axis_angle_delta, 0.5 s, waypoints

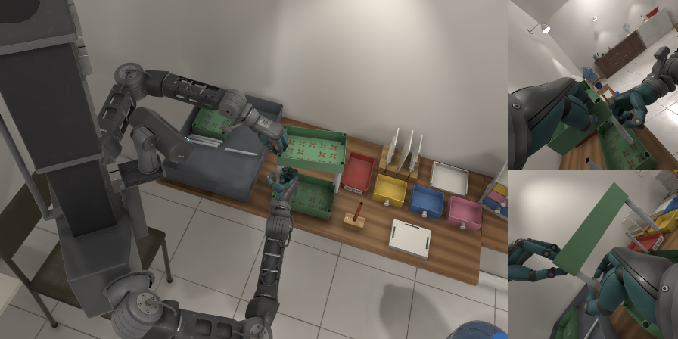R 601 137 186, -8 100 -6, 100 8 6, 16, tips 17 25 107, 18 68 108, 6 43 74, -10 40 66. L 605 160 256, 30 -26 -92, -64 65 -40, 0, tips 15 -42 123, 20 -54 125, 3 -52 125, -13 -49 121. Base. Camera 61 -747 1500, 28 55 -79, 92 -38 6

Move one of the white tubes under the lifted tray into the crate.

right position: 0.0 0.2 0.0; gripper: 0.8; thumb: 0.0 0.5 0.0; index: 0.0 -0.5 0.0; middle: 0.0 0.0 0.0; ring: 0.0 0.0 0.0
left position: 0.0 0.0 0.1; rotation: -0.46 -0.89 -0.04 0.2; thumb: -0.2 -3.7 -2.2; index: -0.2 2.6 -1.4; middle: 0.2 1.0 -0.5; ring: 0.1 0.5 -0.3
base: 0.0 0.0 0.0
